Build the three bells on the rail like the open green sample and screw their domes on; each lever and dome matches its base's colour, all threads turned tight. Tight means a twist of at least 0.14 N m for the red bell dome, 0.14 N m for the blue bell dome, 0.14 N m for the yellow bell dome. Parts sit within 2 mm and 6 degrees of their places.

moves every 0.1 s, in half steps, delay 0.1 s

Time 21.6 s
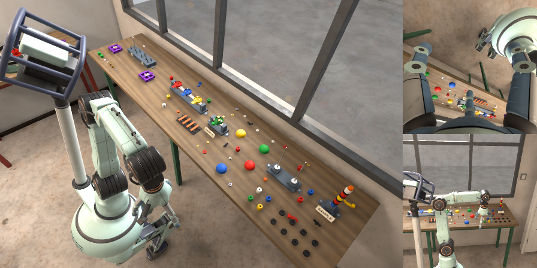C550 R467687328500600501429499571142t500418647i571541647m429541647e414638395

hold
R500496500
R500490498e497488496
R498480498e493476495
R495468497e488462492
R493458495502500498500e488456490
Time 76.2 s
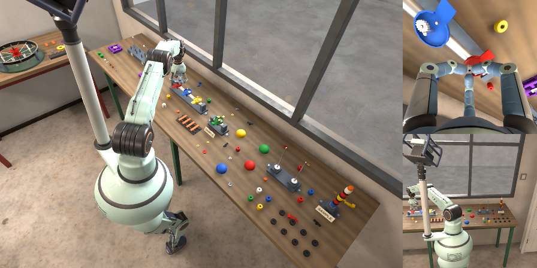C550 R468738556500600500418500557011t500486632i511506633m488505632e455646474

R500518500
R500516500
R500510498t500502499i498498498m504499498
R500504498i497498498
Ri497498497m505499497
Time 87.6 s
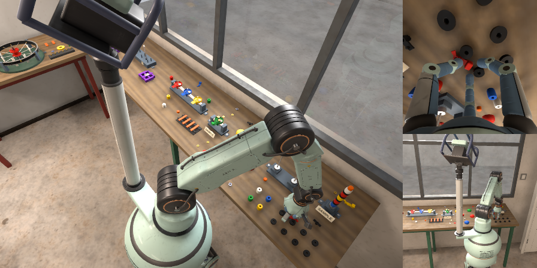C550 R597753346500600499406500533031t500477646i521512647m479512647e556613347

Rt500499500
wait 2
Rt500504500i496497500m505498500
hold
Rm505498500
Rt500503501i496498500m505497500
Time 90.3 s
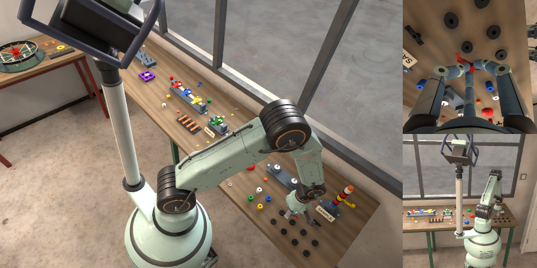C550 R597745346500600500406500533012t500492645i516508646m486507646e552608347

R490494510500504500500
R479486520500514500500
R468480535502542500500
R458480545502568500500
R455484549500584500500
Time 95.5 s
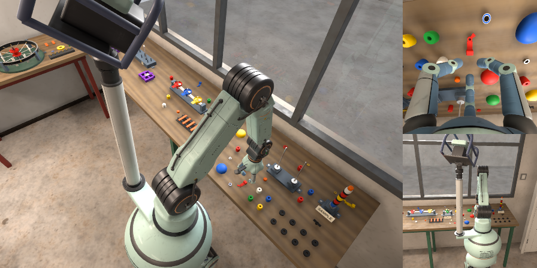C550 R557743388500600500494500600032t500476647i521512646m479512646e532599372

R484534491
R488544492
R495542495
R498532498
R500524500
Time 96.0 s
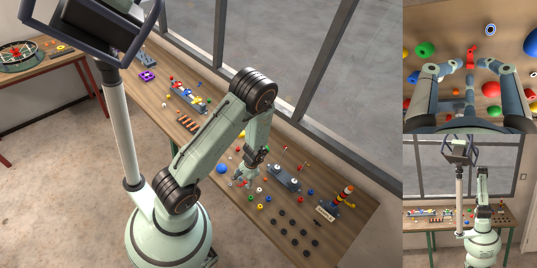C550 R555752386500600500493500600032t500476647i521512646m479512646e536604375

R500516500
R500512500
Rt500501500i498498500m502499500
Rt500505499i494496498m506496498
hold
R500510502t500504499
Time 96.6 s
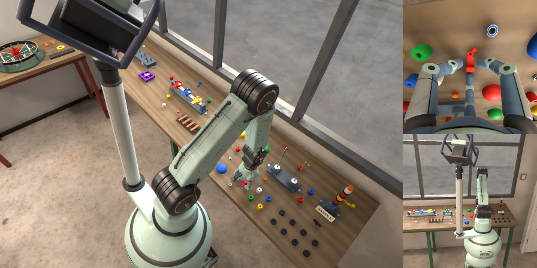C550 R555754386500600499493501600027t500478645i518511645m482511645e538606376

R501502506t500497502i504502502m496502502
R499498506
R499496504t500495502
R500498502
Rt500497501
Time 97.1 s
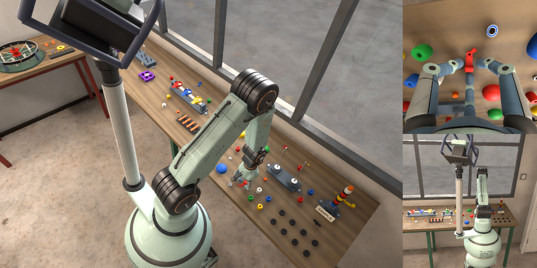C550 R555753386500600499493500600031t500476647i520512646m480511647e537606376

Rt500499500
Rt500505500i496498500m505498500
Rt500506500
Ri496497500m505498500
Rt500506500i496497500m505497500
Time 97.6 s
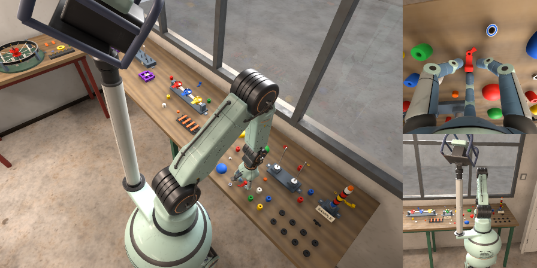C550 R555753386500600500493500600026t500478647i518511647m482510647e537606376

Rt500506500i496497500m504497500
Rt500506500i495498500m505497500
Ri495498500m505497500
Rt500503498i496498498m504497498
Rt500506496i492495495m508495495
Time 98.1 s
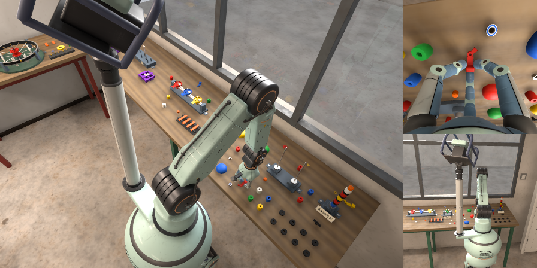C550 R555753386500600500493500600016t500484648i514508648m487508648e537606376

Rt500510495i488493493m512493492
Ri489494494
R500492500t500509496
R500482500
R500464500
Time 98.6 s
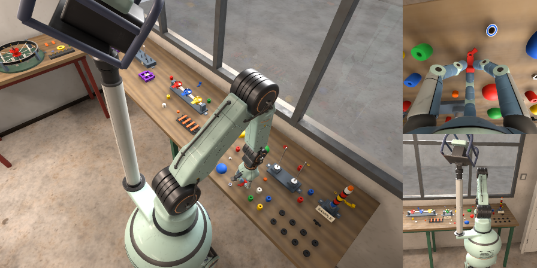C550 R555752386500600500493500600014t500485647i513507646m487508647e536604375

R500452500
R498452498
R498464500
R500480500
R502494500
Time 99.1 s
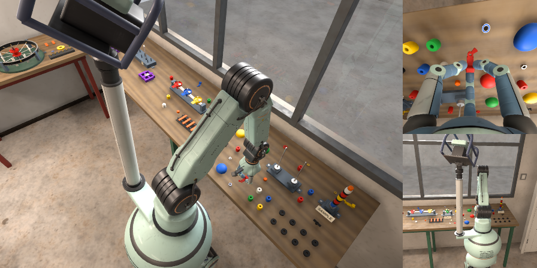C550 R555741386500600500493500600014t500485647i513507646m487508647e530597370

hold
hold
hold
B500503500
B500507500
R498500502 B500512500
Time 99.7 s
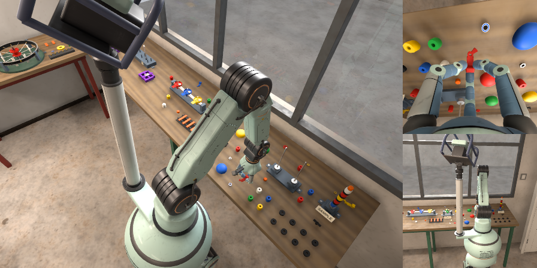C550 R555741386500600500493500600014t500485647i513507646m487508647e529597371

B501517500
B501521500
B501525500
B501529500
B501532500
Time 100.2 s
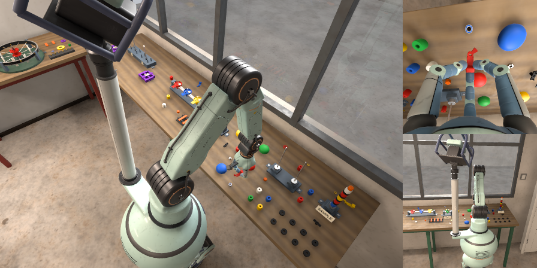C550 R549741394500600500493500600014t500485647i513507646m487508647e523597378

B501533500
B501536500
B501537500
B501537500
B502537500
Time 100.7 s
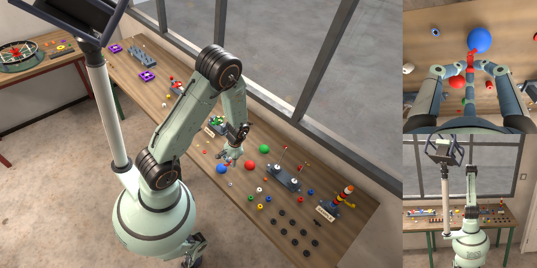C550 R537741408500600500493500600014t500485647i513507646m487508647e512597393

B502536500
B501535500
B501533500
B501530500
B501526500
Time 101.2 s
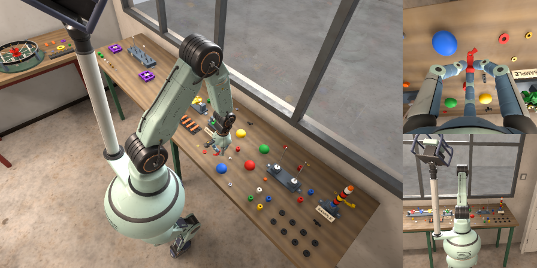C550 R525741424500600500493500600014t500485647i513507646m487508647e500597408

B501522500
B500518500
B500513500
B500509500
hold
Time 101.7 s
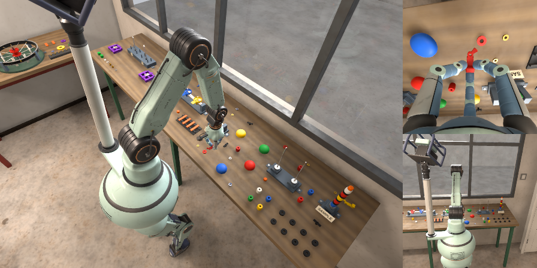C550 R517741433500600500493500600014t500485647i513507646m487508647e492597417

hold
hold
hold
hold
R492492514500502500500
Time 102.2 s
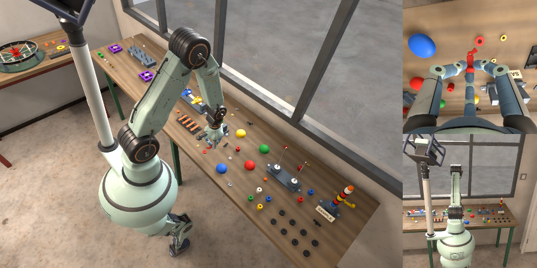C550 R517741433500600500493500600014t500485647i513507646m487508647e492597417

R485484527500504500500
R475472550500516500500
R465460572500532500500
R454452588500556502500
R447452598502576502500
